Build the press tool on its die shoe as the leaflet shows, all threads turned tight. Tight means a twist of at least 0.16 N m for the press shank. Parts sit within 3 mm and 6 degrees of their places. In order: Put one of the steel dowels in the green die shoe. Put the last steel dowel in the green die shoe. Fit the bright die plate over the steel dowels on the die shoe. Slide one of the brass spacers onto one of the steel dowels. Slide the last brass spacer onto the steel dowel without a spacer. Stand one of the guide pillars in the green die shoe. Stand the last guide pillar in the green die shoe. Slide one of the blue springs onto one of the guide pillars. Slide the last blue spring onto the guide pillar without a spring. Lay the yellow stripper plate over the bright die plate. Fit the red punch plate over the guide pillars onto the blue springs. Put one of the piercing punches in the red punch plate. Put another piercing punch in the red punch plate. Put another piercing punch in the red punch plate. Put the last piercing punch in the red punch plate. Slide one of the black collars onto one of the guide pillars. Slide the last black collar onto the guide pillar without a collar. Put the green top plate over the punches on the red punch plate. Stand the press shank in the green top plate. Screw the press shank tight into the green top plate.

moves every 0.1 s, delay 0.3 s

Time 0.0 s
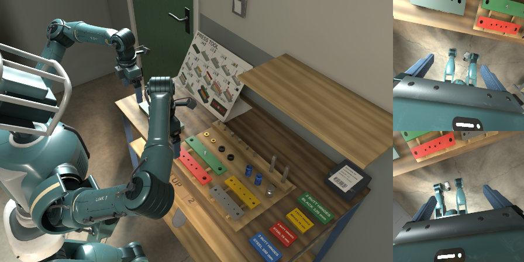C545 R477683417500600500555500416110e475640342 L440684482501600500554499416110e376643519

hold
B501499499
B503495495
B507490490
B511485484
B514480479
B517475475
B519471472
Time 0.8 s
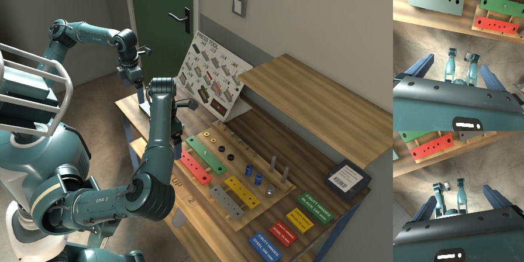C545 R479683414500600500553500415110e476640340 L443684481501600500553499415110e379643518

B521468468
B523466465
B525463462
B526462461
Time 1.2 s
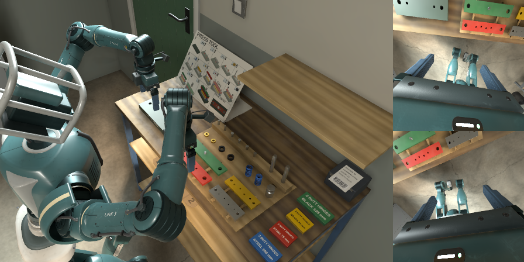C545 R491683402500600500547500412110e482640328 L460684471501600500547499412110e399643512

B526461460
B526461460
B525461461
B525462463
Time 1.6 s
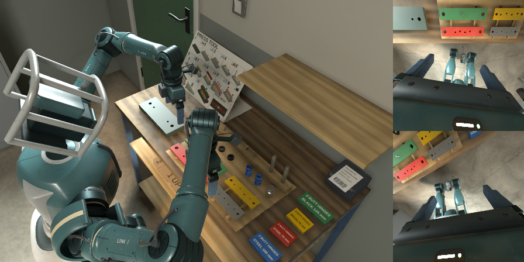C545 R507683382500600500537500407110e490640309 L484684453501600500537499407110e427643501

B523465464
B522468467
B520471470
B517474474
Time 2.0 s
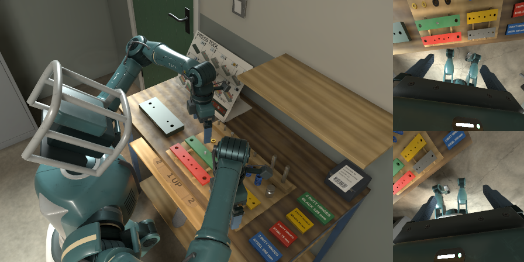C545 R521683358500600500527500404110e497640288 L506684432501600500526499404110e456643486

B514479479
B511484483
B508489488
B505494493
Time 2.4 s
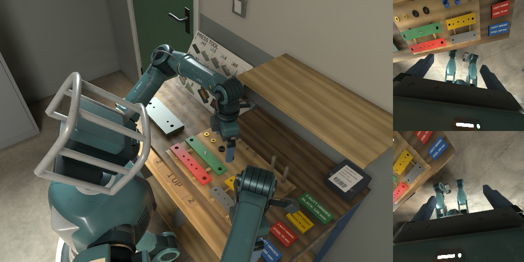C545 R531683339500600500518500402110e500640271 L523684414501600500518500402110e477643472

hold
hold
hold
hold
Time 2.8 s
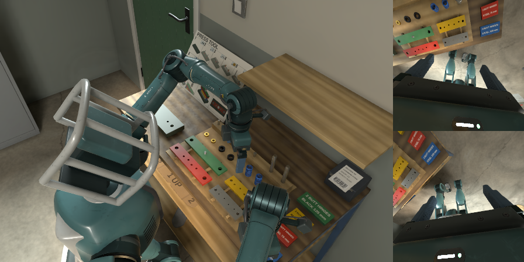C545 R534683330500600500514500401110e501640264 L529684405501600500514500401110e486643466

hold
L500500501500500500460
L500500503500499500460
L500499508500498499460
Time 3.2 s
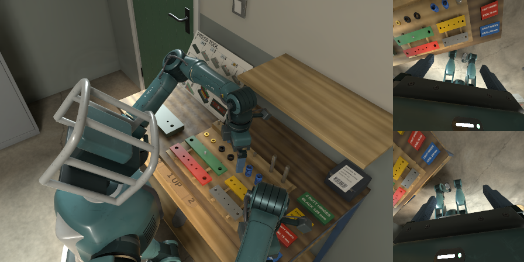C545 R534683331500600500514500401110e501640264 L529684406501600499514499401110e485643466

L500499513501497499460
L500499519501495499460
L500500524502493498460
L500500527502493498460
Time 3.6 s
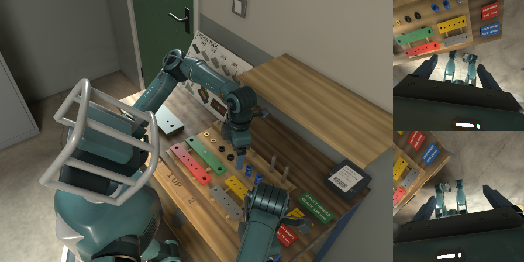C545 R534683330500600500514500401110e501640264 L529684407501600499515499401089e485643467

L499500528502493498461
L500500529502492498500e484503514
L500502529502492498500
L500505529502492498500
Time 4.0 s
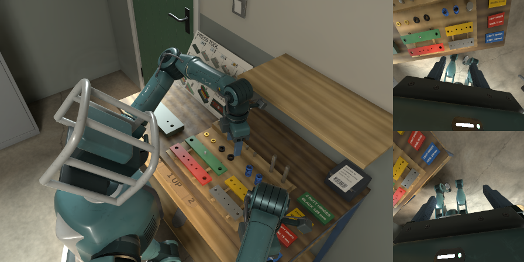C545 R534683331500600500514500401110e501640264 L529683416504600502524501403053e481645472

L499507529502492498500
L500509529502492498500
L500511529502493498500
L500514529502493498500
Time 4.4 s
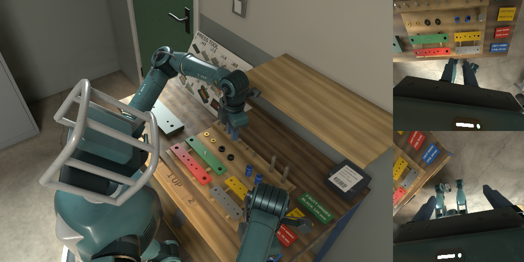C545 R534683330500600500514500401110e501640264 L529684429506600505535502406023e474648478

L499516529502492497500e485511513
L499518529502492497500e484512513
L500519529502492498500e485513512
L500521529502492498500
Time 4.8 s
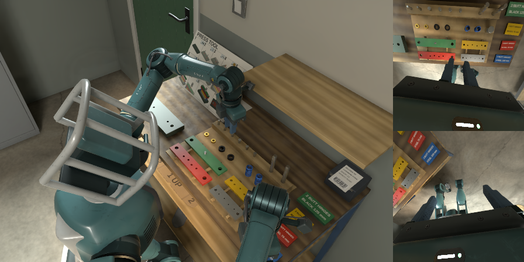C545 R534683330500600500514500401110e501640264 L529689441509599508545504411023e469653484

L500521529502492498500
L499522529502493498500
L499523528502493498500
L499524528502492498500
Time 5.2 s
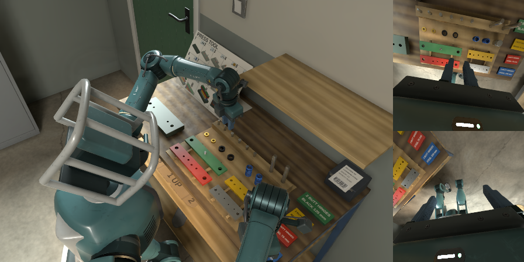C545 R534683330500600500514500401110e501640264 L528697453511599512556504417023e463658489

L500525529501492498500
L500525529501492497500
L499525530502492497500
L499525529502492498500
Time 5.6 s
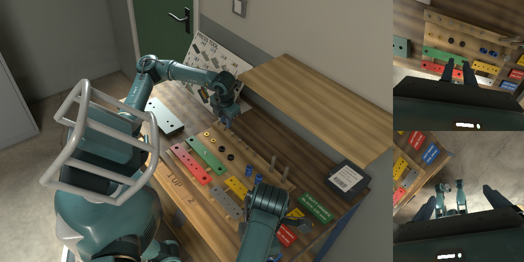C545 R534683330500600500514500401110e501640264 L528707466512598516565504424023e457665493

L499525529502493498500
L499524529502493498500
L499523529502492497500
L500523529502492497500
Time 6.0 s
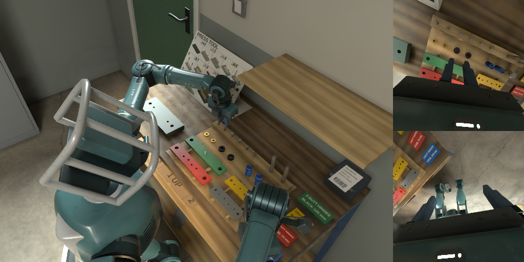C545 R534683331500600500514500401110e501640264 L528717478514597519573503432023e452672496

L499522529502492498500e494504501
L499521529502492498500
L500519529502492497500
L499519529502493498500
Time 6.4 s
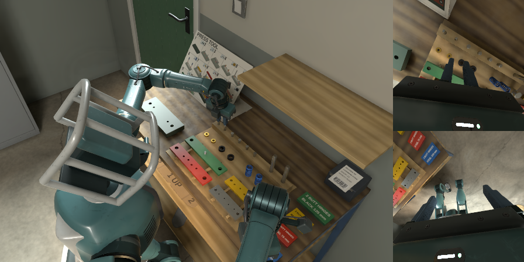C545 R534683330500600500514500401110e501640264 L528728491515596523581502441023e447677497

L499517528502493498500
L499514525502493498500
L499512521501494498500
L499510516501496499500
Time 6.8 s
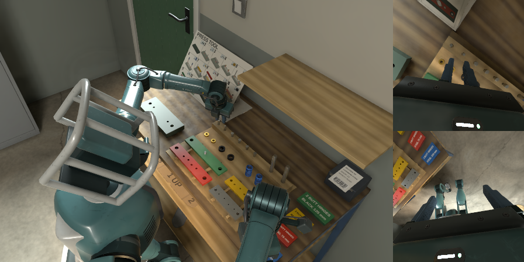C545 R534683331500600500514500401110e501640264 L527736503514595527587501450023e445679498

L500508510501498499500
L501506504501499499500
L500504501
hold
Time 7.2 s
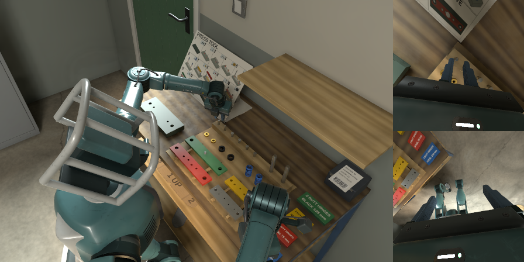C545 R534683331500600500514500401110e501640264 L527742512514594530591500458023e445680498

hold
L500500500
hold
hold
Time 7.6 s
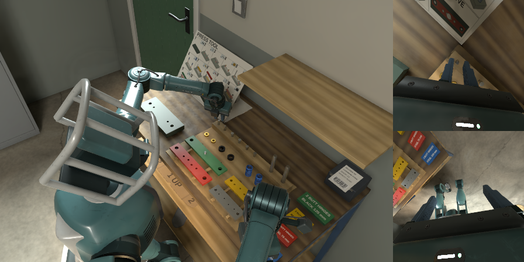C545 R534683330500600500514500401110e501640264 L527743513515594531591499459023e445681498

L500502501
L500505502
L500511502499499500500
L500516502
L500516502
L500511501
L500506500
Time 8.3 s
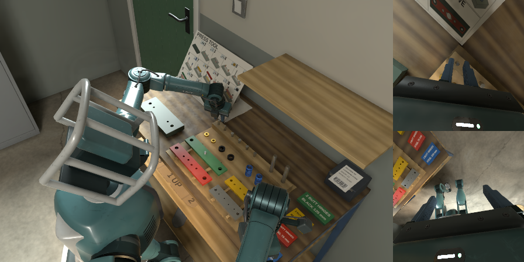C545 R534683330500600500514500401110e501640264 L527746514515594531591499459023e445681498

hold
hold
L500499500500500500477
hold
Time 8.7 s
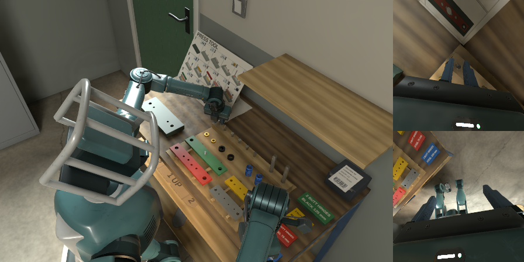C545 R534683330500600500514500401110e501640264 L527751514514594530592499460023e446681498

hold
hold
hold
hold
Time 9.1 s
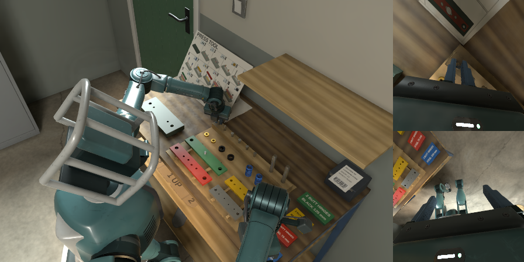C545 R534683330500600500514500401110e501640264 L527751514514594530592499460010e446681498

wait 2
L500490500
L500478500
L500466500
L498462500500499500500
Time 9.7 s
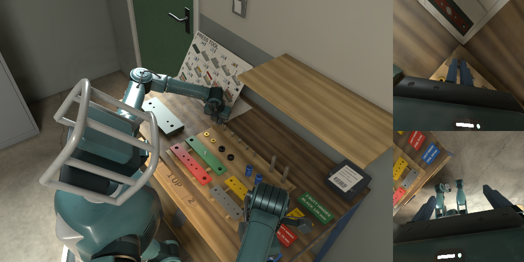C545 R534683330500600500514500401110e501640264 L527750514514594530592499460008e446681498

L491470501500498500500
L483482502500496500500
L471492504500492500500
L460498505500490500500
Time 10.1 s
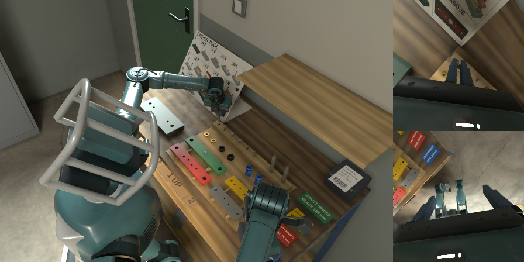C545 R534683330500600500514500401110e501640264 L526736514515594530592499460008e444681498

L452500507500488500500
L447500507500487501500
L446500507500486501500
L445501507500486501500e459527487
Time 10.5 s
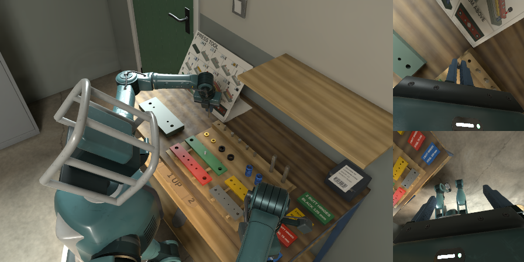C545 R534683330500600500514500401110e501640264 L513733516511594532596498471008e434685498

L445501508500486501500
L447502507499487500500
L452505506500488501500
L459509505500490501500e470505484
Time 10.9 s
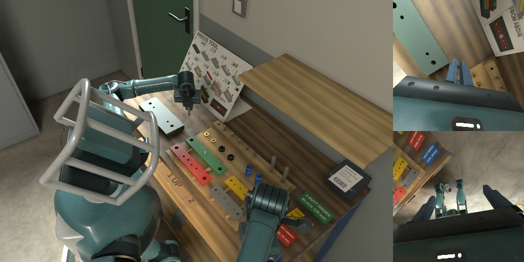C545 R534683330500600500514500401110e501640264 L489734519504594533600499491008e416695494

L471515504500493501500
L482519502500495500500
L491518501
L497514500
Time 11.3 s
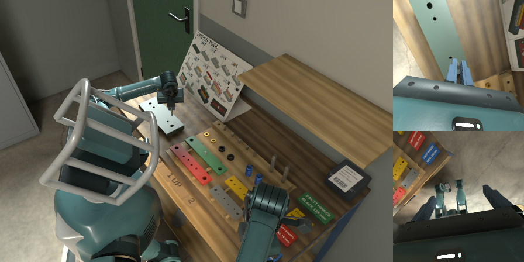C545 R534683330500600500514500401110e501640264 L470736522498594533600499507008e401701487

L500508500
L500503500
hold
hold
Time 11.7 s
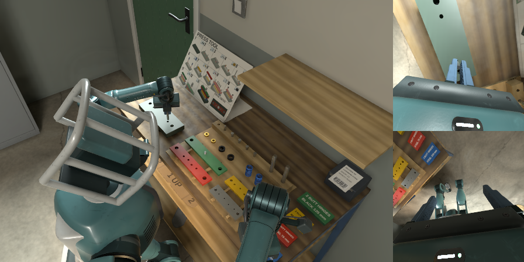C545 R534683330500600500514500401110e501640264 L467743522497594533599499510008e397702484

L500500500
L499501501
L499503501
L498505500
L498506500e501503499
L499507500e501504499
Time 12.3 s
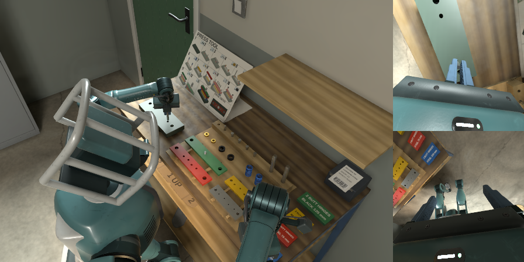C545 R534683330500600500514500401110e501640264 L467744522497594533599499510008e397702484

L499509501499499500500e501501500
L499511500e501501500
L498513499499500501500e499501499
L498518499e499502499
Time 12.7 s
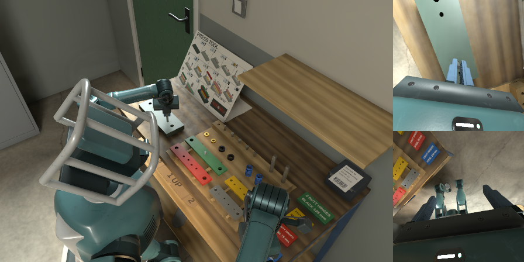C545 R534683330500600500514500401110e501640264 L466747522497594533599499510008e396703483

L498521500498500501500
L497520500
L497517499
L497519499
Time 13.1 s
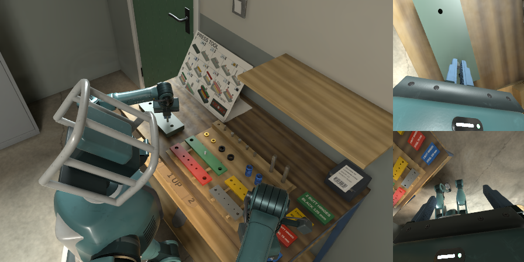C545 R534683330500600500514500401110e501640264 L466751522497594533599499511008e396703483

L497518499497500501500
hold
hold
L497512500
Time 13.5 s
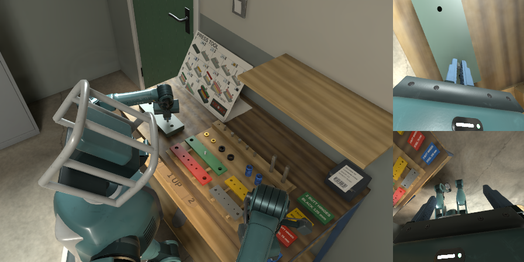C545 R534683330500600500514500401110e501640264 L466752522497594534599499511009e396703483

L498508500498500501500
L499504499
L500500499499500501500
L500498499
L500497499e501502500
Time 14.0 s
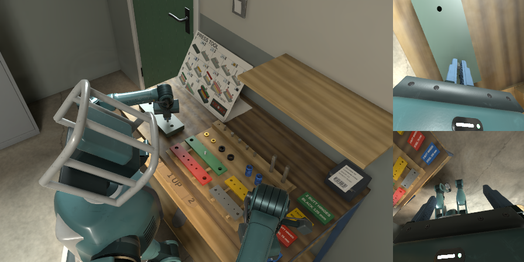C545 R534683330500600500514500401110e501640264 L466752523497594533599499511008e396703483

L500497499500500500500
hold
hold
L500499499
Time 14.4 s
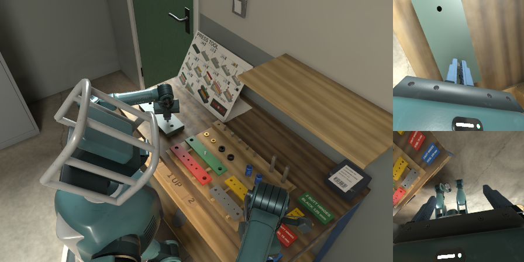C545 R534683331500600500514500401110e501640264 L466752523497594533599500511008e396703483

hold
hold
hold
L500500500
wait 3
L500499500500500500512
L500498500
L499497500
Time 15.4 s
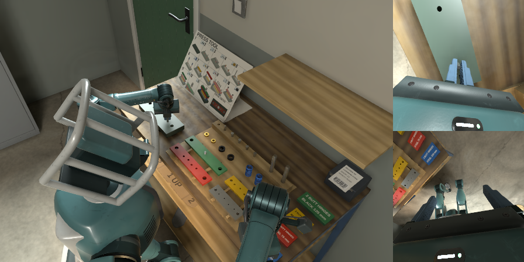C545 R534683330500600500514500401110e501640264 L466752523497594533599499511008e396703483

hold
hold
hold
L500498500
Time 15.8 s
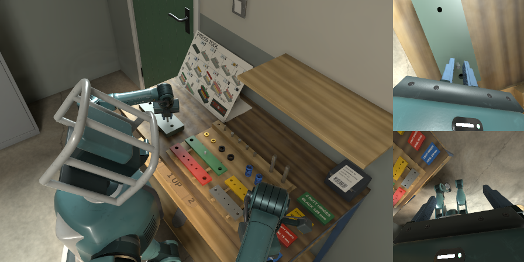C545 R534683330500600500514500401110e501640264 L466751523497594533599499511020e396703483

L501490499
L503480499
L510471498500502500500e510497507
L518468496500504500500e516496511
L529476493500507500500e523491515
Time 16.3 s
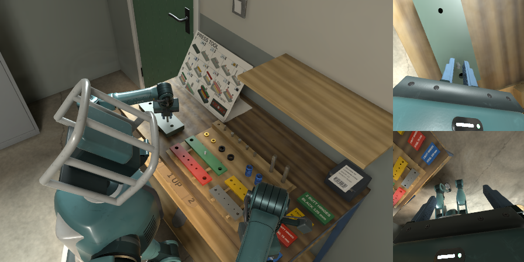C545 R534683331500600500514500401110e501640264 L466749522497594533599499511020e396702483

L538486490500509500503e528488517
L545495489500510500500e533486518
L550499488500511500500e537483518
L553500486500512500500e540482516
